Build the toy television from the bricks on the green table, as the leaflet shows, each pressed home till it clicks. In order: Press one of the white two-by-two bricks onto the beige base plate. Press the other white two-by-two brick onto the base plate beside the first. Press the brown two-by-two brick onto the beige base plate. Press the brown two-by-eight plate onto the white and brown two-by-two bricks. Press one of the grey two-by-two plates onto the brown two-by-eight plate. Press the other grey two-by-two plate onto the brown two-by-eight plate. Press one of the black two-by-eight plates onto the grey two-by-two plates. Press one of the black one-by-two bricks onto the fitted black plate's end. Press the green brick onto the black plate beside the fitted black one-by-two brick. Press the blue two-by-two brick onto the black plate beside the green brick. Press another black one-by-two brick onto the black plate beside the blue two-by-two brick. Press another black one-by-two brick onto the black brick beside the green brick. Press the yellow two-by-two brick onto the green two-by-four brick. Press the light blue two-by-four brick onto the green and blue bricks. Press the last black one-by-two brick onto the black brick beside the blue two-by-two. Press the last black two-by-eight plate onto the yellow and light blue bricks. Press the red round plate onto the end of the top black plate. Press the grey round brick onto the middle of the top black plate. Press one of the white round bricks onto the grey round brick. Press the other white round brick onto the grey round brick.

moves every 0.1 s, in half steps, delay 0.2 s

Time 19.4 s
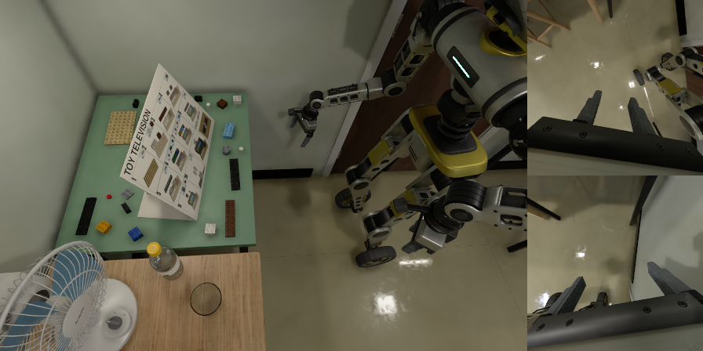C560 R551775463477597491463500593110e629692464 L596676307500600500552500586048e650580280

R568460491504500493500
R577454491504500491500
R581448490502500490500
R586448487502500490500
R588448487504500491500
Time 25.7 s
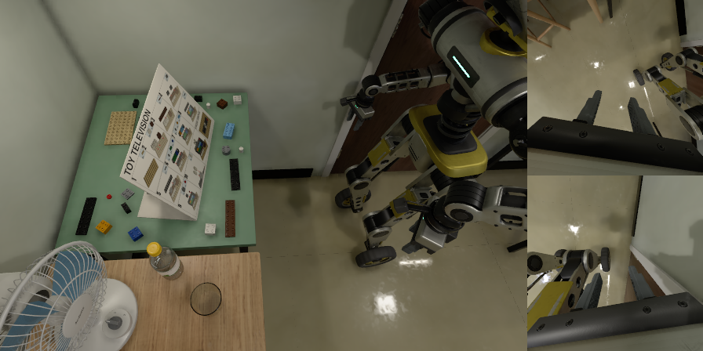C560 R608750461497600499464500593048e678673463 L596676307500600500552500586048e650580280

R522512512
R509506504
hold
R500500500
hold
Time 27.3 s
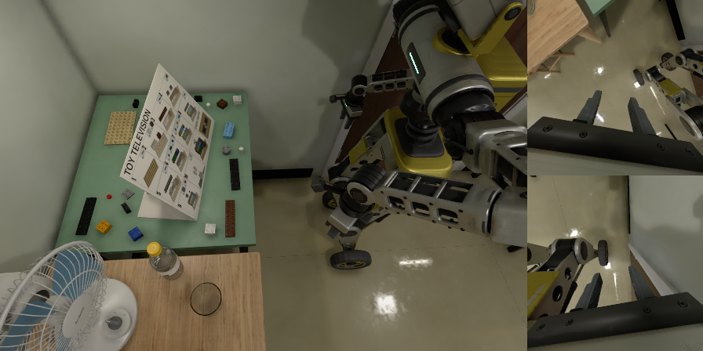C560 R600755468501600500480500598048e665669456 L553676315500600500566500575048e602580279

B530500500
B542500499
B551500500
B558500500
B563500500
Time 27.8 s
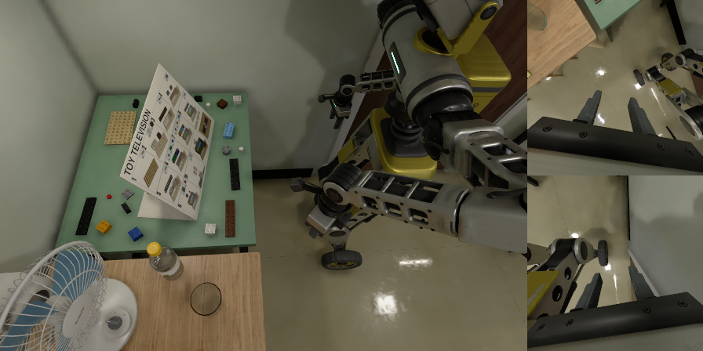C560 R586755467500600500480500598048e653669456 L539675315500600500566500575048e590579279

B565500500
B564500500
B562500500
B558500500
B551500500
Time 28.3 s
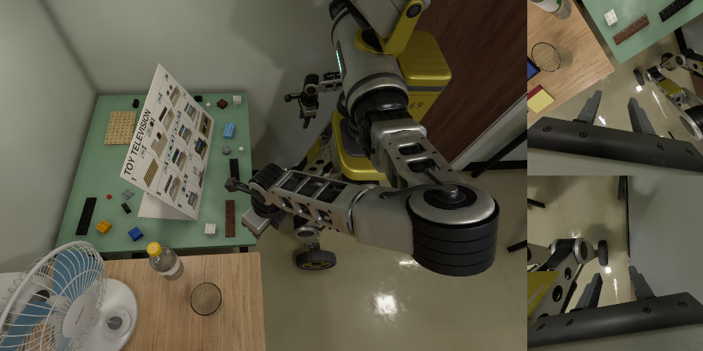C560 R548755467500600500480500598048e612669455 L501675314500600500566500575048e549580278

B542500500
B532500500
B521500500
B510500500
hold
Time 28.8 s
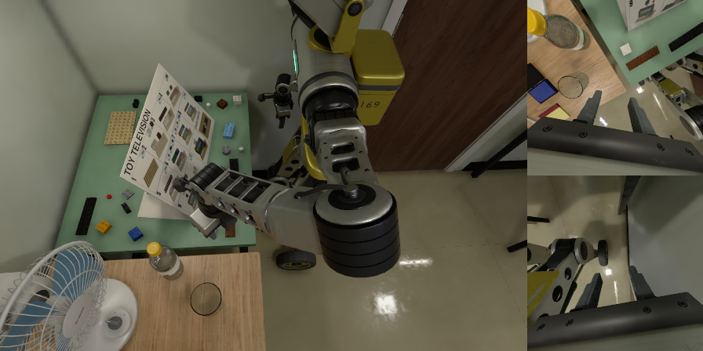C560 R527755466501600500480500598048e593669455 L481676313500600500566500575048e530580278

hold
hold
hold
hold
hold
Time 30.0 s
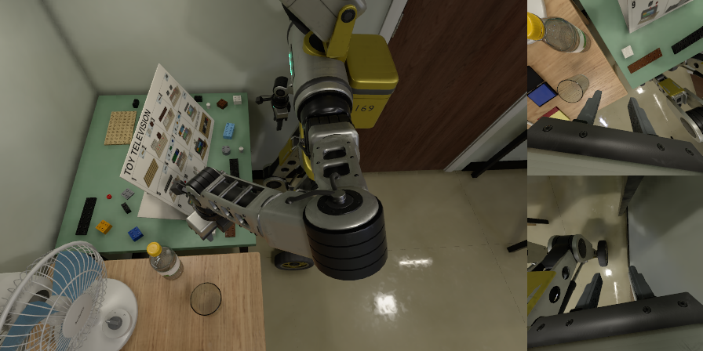C560 R526761466500600500480500598048e590676454 L480682313500600500566500575048e527586278

R500544500e498542500 L500544500e498542500
R500540500e500540500 L500540500e500542500
R500540500e500540500 L500540500e500542500
R500540500e500540500 L500540500e500540500
R500536500e500540500 L500538500e502538500
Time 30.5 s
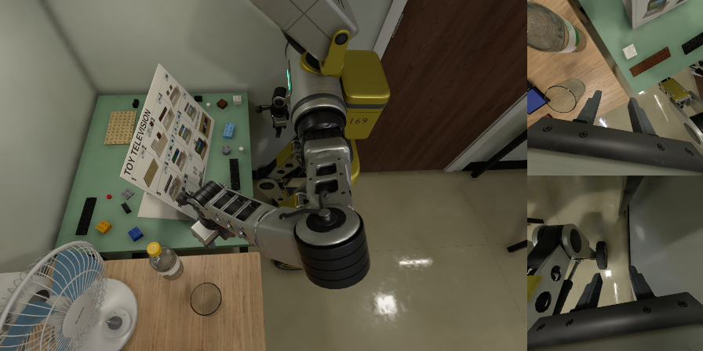C560 R526773466500600500480500598048e590686454 L480693313500600500566500575048e526596278

R500538500e500540500 L500540500e500540500
R500540500e500540500 L500538500e500540500
R500540500e500540500 L500538500e500540500
R500540500e500540500 L500538500e500540500
R500538500e500540500 L500538500e500540500
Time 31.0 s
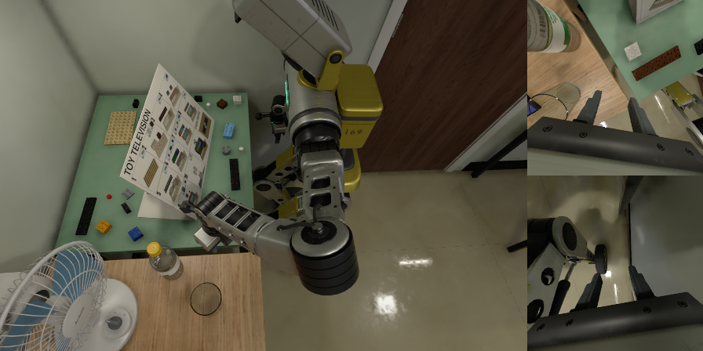C560 R526784466500600500480500598048e590697454 L480704313500600500566500575048e526607278

R500534500e502538500 L500534500e504538500
R500524500e504534500 L500526500e508532503
R500512500e504520500 L500514500e506518502
hold
L500500500
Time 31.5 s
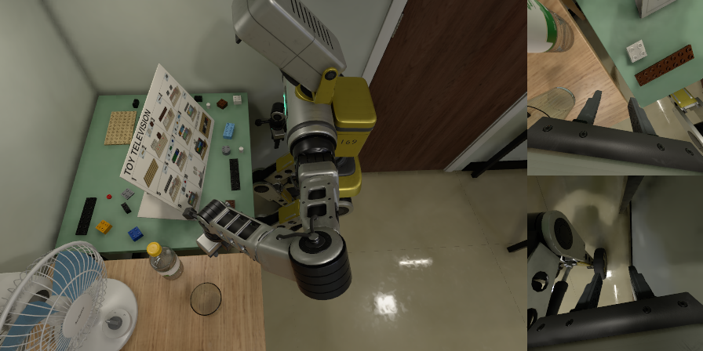C560 R526793466500600500480500598048e590707454 L480713313500600500566500575048e527617278

hold
hold
L500486500
L500470502500504500500
L493470511500520500500
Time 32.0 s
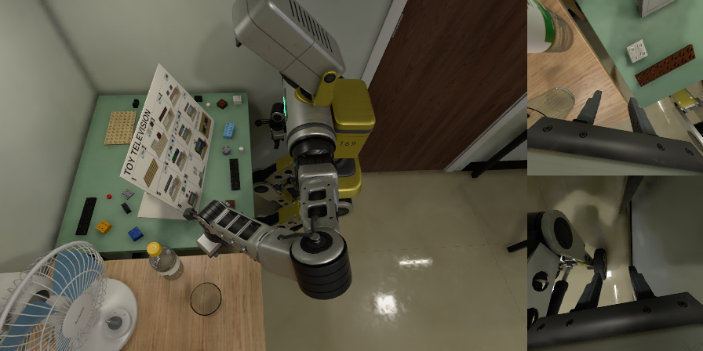C560 R526794466500600500480500598048e590708454 L480713313500600500566500575048e527618278

L484480525500538500500
L477498536500548500500
L472512546500554500500
L470520548500556500500
L470522548500556500500
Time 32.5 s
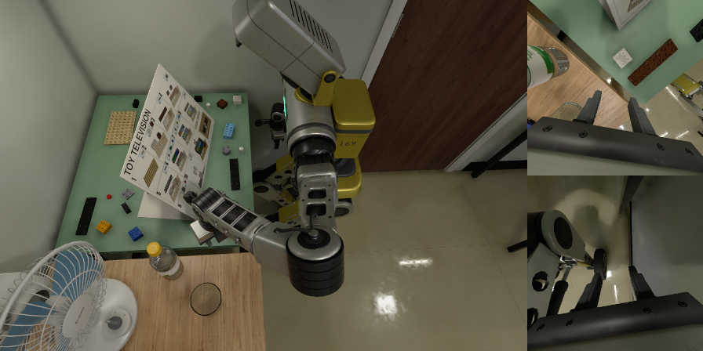C560 R526794466500600500480500598048e590708454 L476709320500600500585500553048e525617279

L475524542502552500500
L479526536502546500500
L486526523502536500500
L493524509500526500500
L498520502
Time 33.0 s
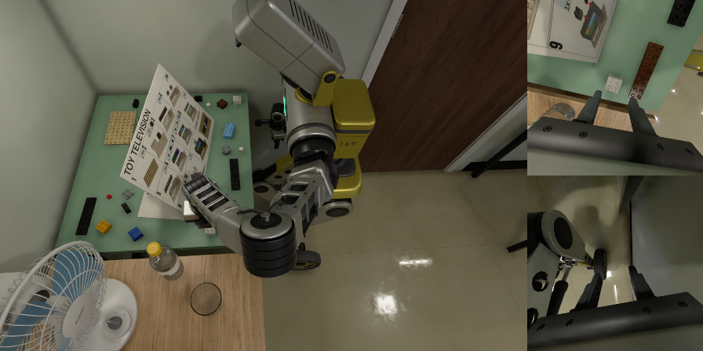C560 R526794466500600500480500598048e590708454 L469715331500600500600500507048e507618285

L500518500500504500500
L500512500
hold
hold
hold
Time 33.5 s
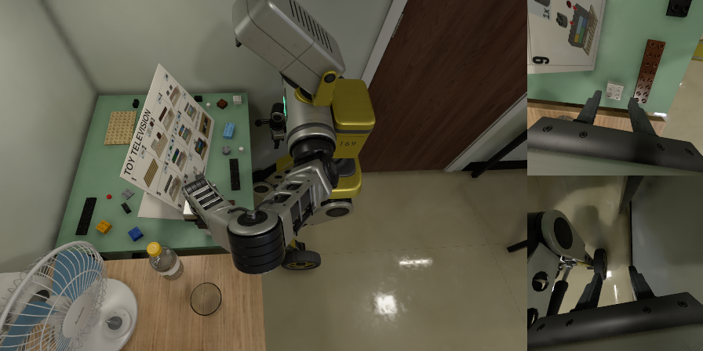C560 R526794466500600500480500598048e590708454 L468720332501600500600499498048e502619287

L498512500
L496528502500498502500
L498538502
L500538500
L500530500
L500522500
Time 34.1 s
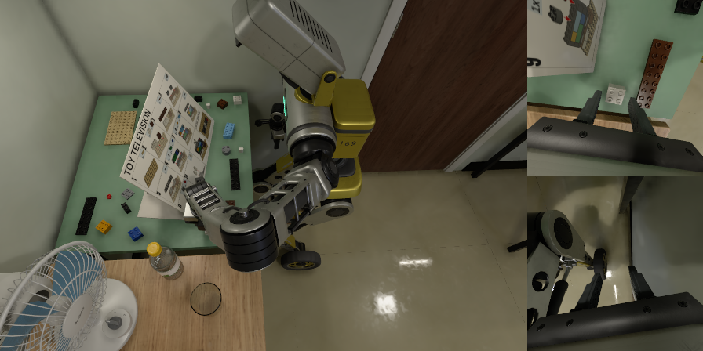C560 R526794466500600500480500598048e590708454 L468725332500600500600500499048e499621288

hold
hold
L500500500
hold
L500500500500500500460
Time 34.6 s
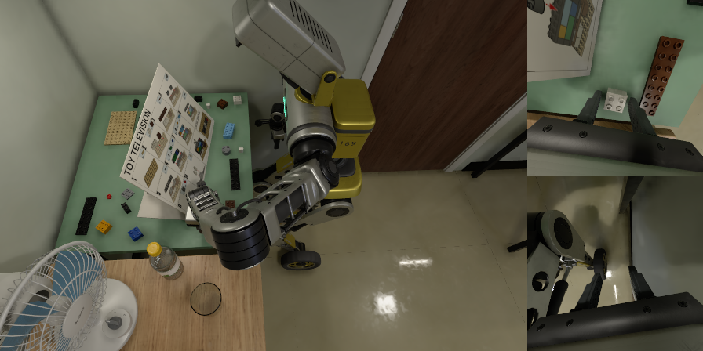C560 R526794466500600500480500598048e590708454 L468730332500600500600500499048e496623289

L500500500500500500460
L500500500500500500460
L500500500500500500490
L500500500500500500490
L500500500500500500490
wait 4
L500484500
L500464500
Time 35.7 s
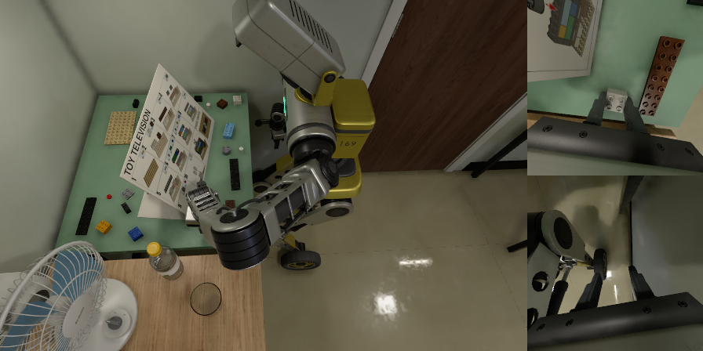C560 R526794466500600500480500598048e590708454 L468730332500600500600500499031e496623289

L502444498
L506432494
L511428489
L517434483
L518450481
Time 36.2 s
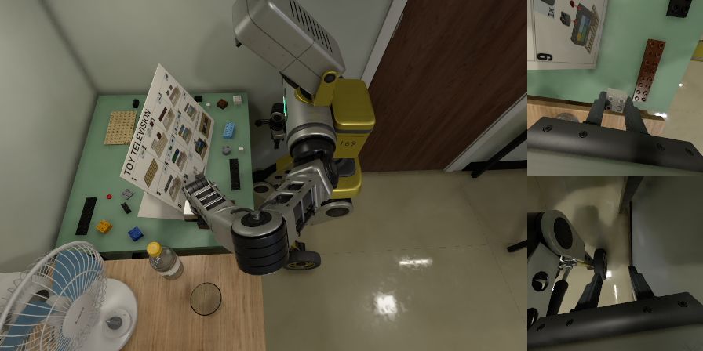C560 R526794466500600500480500598048e590708454 L469716331499600500600501499031e504619286

L515468483
L509484491
hold
hold
hold
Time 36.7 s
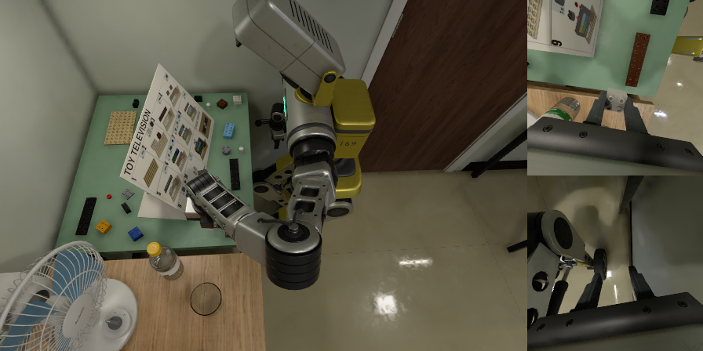C560 R526794466500600500480500598048e590708454 L472706327500600500600500499031e517617281

L507490493
L515476483
L526464474
L533456467
L535454463e575544464
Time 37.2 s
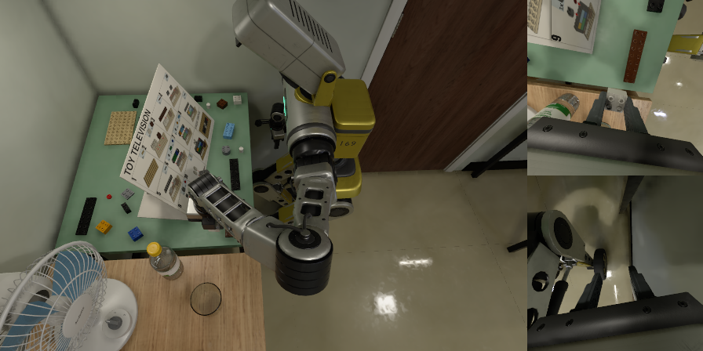C560 R526794466500600500480500598048e590708454 L475703325500600500600501499031e521618279

L539454461e572546472
L541454459e577514492
L544452457e587476515
L546448454e592470525
L548442450e594482530
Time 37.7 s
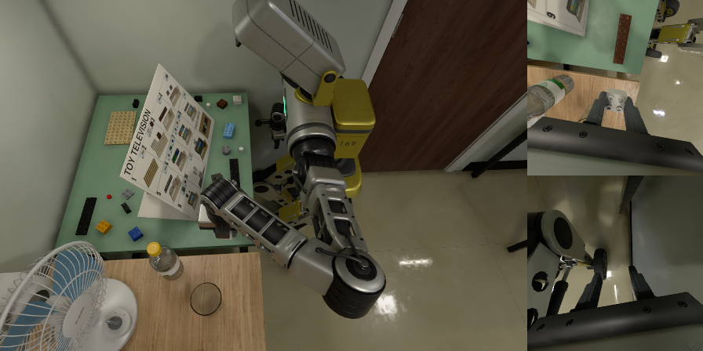C560 R526794466500600500480500598048e590708454 L485690315499600501600501499031e541627272

L552436446e594490534
L552432446
L548432450
L542440457
L533448465
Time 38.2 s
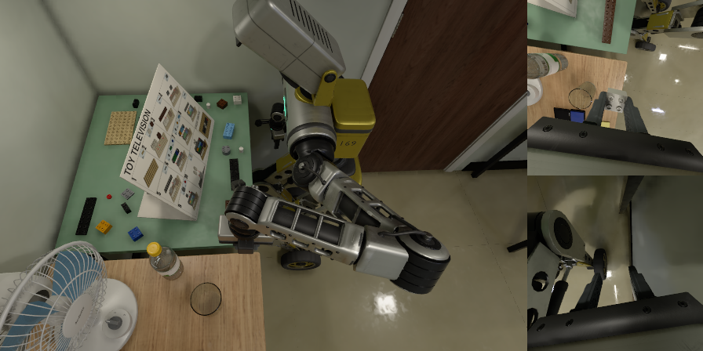C560 R526794466500600500480500598048e590708454 L499673301499600501600501499031e567622281

L524458472
L518470479
L511484489
hold
hold
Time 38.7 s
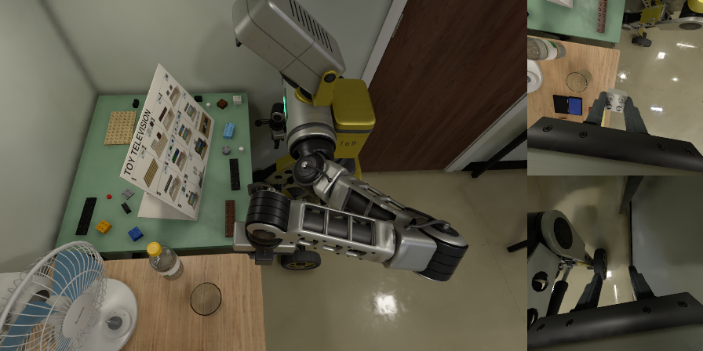C560 R526794466500600500480500598048e590708454 L506662293499600500600501499031e576623286

hold
B499500497
B499500492
B500500485
B501500478
B500500471
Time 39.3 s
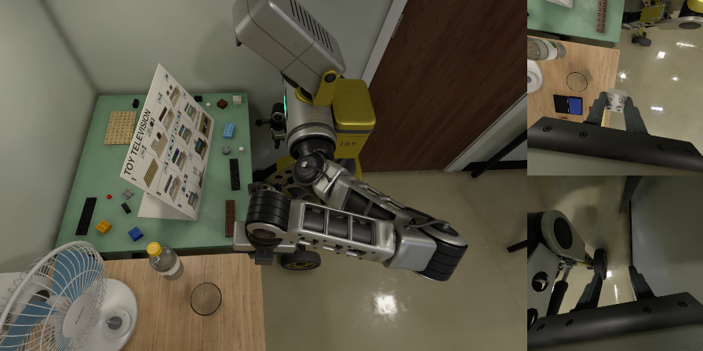C560 R527794467500600500481500598048e591708454 L506662294500600500600500498031e576623286

B500500464
R502500500 B500500458
L498500502 B500500452
B500500447
B500500442
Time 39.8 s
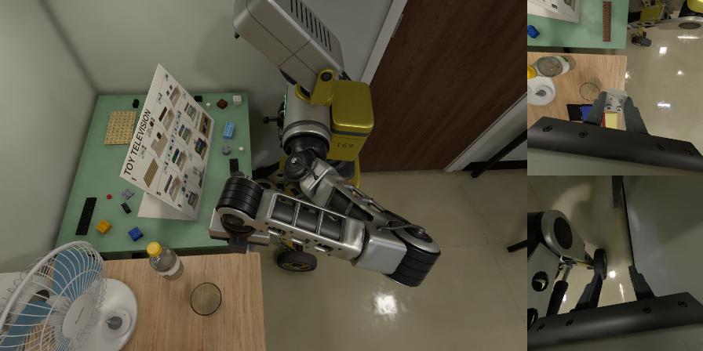C560 R536794469500600500493500600048e597708449 L494662300500600500599500486031e562623283

L498500500 B500500437
B500500433
B500500429
B500500425
B500500422
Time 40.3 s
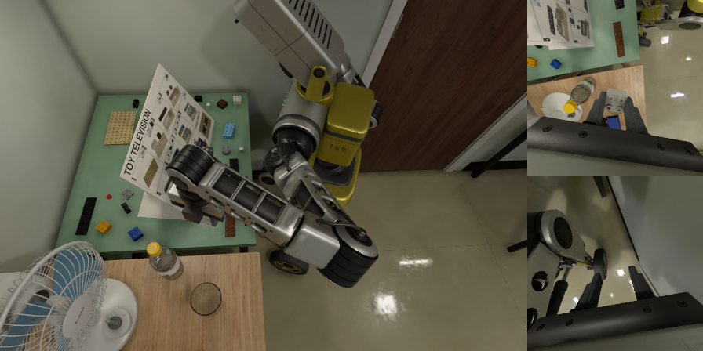C560 R552794470500600500516500599048e608708437 L473662315500600500593500464031e536623284

B500500420
B500500418
B500500417
B500500417
B500500417
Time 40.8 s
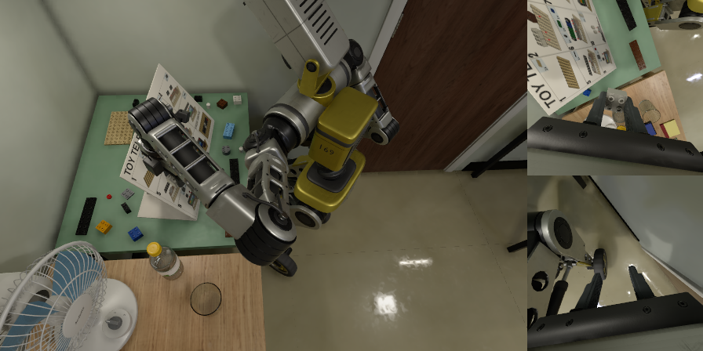C560 R574794466500600500544500590048e617708418 L452662342500600500578500438031e503623293

B500500417
B500500418
B500500420
B500500423
B500500426
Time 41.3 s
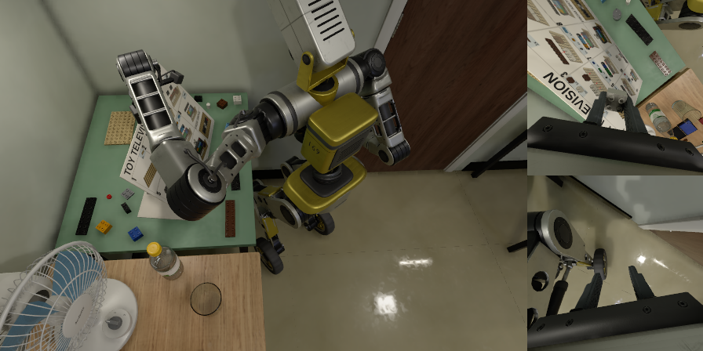C560 R595794455500600500570500571048e621708395 L440662375500600500555500416031e473623313

B500500429
B500500432
B500500437
B500500442
B500500447
